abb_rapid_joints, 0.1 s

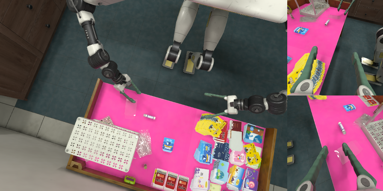R joints 63 62 -48 108 -39 -3 -152, 546 -269 72, 29 63 -72, 95 -24 18, 53. L joints 59 57 -48 115 -38 0 -147, 485 163 101, 18 -79 -59, -98 -19 -5, 124. Torso joints 156. Camera 709 -170 1080, -18 -5 -98, -28 96 0
T_ROB_R: MoveAbsJ [62.7,62.3,-48.1,108.0,-39.2,-2.9,-152.0], vmax, fine, tool0;
T_ROB_R: g_MoveTo 52.8;
T_ROB_L: MoveAbsJ [58.7,57.3,-48.1,115.0,-38.1,0.0,-146.9], vmax, fine, tool0;
T_ROB_L: g_MoveTo 124.0;
Set_torso [156.2];

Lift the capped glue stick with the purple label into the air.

T_ROB_R: MoveAbsJ [74.6,53.9,-50.9,100.3,-53.5,-3.1,-150.5], vmax, fine, tool0;
T_ROB_R: g_MoveTo 48.5;
T_ROB_L: MoveAbsJ [58.7,57.3,-48.1,114.9,-38.0,0.1,-147.0], vmax, fine, tool0;
